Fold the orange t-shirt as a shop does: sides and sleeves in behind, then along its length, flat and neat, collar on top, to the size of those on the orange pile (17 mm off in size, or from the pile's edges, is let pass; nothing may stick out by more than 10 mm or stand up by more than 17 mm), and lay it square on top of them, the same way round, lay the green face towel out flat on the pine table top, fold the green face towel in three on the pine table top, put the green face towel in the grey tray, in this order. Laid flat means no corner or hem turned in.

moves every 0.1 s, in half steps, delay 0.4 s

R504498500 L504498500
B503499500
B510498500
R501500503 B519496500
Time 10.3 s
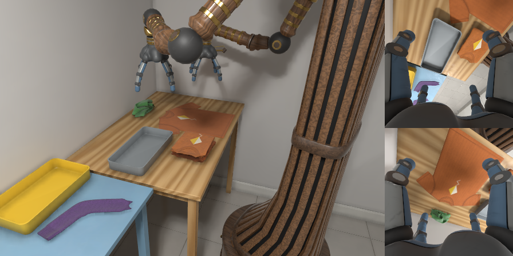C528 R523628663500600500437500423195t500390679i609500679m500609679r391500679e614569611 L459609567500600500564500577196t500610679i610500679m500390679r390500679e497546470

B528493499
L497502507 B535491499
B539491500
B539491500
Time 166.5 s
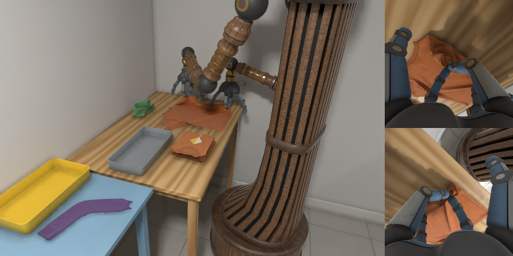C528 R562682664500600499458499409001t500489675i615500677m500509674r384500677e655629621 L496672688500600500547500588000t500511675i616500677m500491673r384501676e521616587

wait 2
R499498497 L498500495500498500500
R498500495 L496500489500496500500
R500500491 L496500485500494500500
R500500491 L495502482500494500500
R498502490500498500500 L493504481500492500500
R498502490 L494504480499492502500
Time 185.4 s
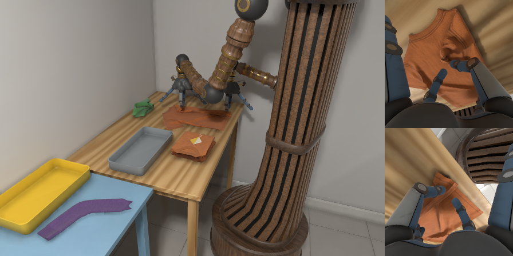C528 R561680657500600500469500405033t500473679i646500658m500526679r354500657e657629621 L489679668500600500514500599016t500517679i644500660m500482679r354500658e529624573

R512494484500510500500 L502500501i503500497
R511494481501508498500 L503500504
R508496479501506498500 L502500505500502500500
R505496476500504500500 L505502513
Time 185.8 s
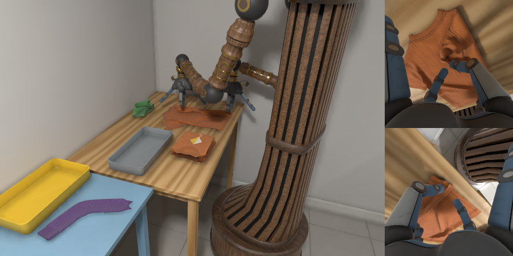C528 R565679654500600500463500407039t500470679i646500658m500529679r354500657e661628618 L488679669500600500514500599012t500515678i643500661m500484678r355500658e529624574

R502496472 L507502521
R501496470500502500500 L509502527499502502500
R500496469500504500500 L510504529
R496498467500504500500 L511506528502502501500e485488517
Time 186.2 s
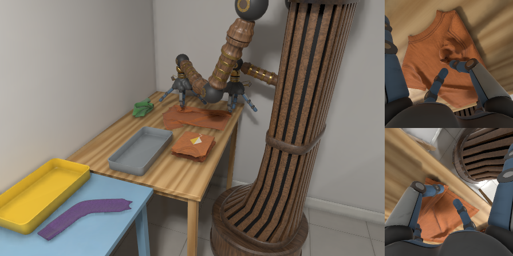C528 R567678651500600500458500409039t500470679i646500658m500529679r354500657e663627616 L489679669500600500514500599012t500516679i645500658m500485678r354500657e528623574

R495498464 L510506525
R494498466500502500500 L507506519500502500500
R492498470500504500500 L507508512
R491498473 L503508508
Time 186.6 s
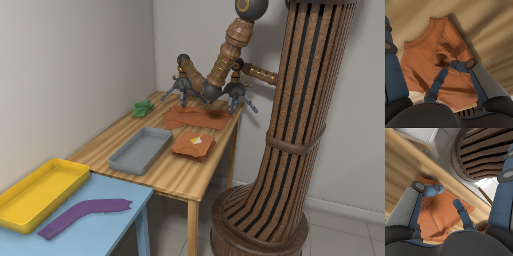C528 R567677644500600500455500411039t500470679i646500658m500529679r354500657e665627615 L490681675500600499515501599011t500515679i645500658m500485678r354500657e526621579

R492500474 L501510503
R492500474500502500500 L502512501
R492498474 L502514501
R493498477499502502500 L501514503
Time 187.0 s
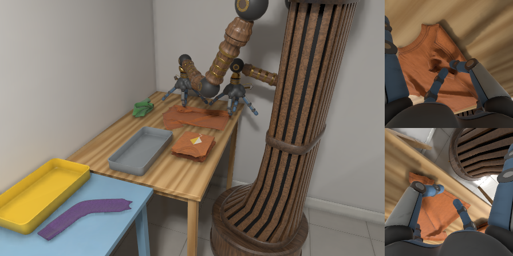C528 R565677637500600500453501412039t500470679i646500658m500529679r354500657e665626615 L492683680500600499517501599011t500515679i645500658m500485678r354500657e524619582

R493500477 L502514501
R494500480498502499500 L503514499
R495498482 L503514499
R494498484 L500512500
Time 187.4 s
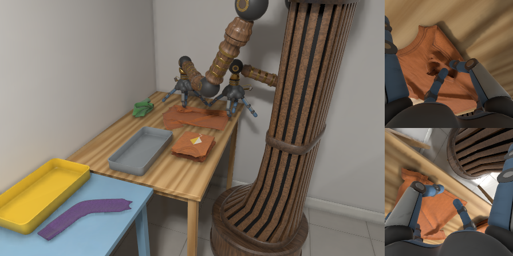C528 R564677632500600501452501412039t500470679i646500658m500529679r354500657e664627616 L492686681500600499517501599011t500515679i645500658m500485678r354500657e524619583

R495500487 L501510498
R500500491
hold
hold
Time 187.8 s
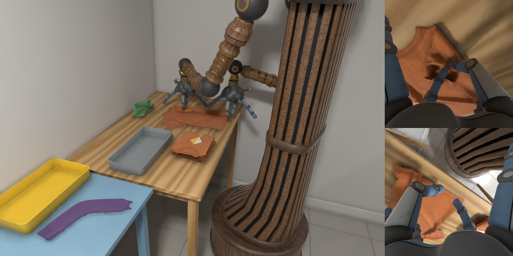C528 R562677628501600500451500413039t500470679i646500658m500529679r354500657e663627616 L492689682500600499517501599011t500515679i645500658m500485678r354500657e525619583

hold
L501500498t500503500m500497501
L501500494t500504500
L500498491t500507499m500494500
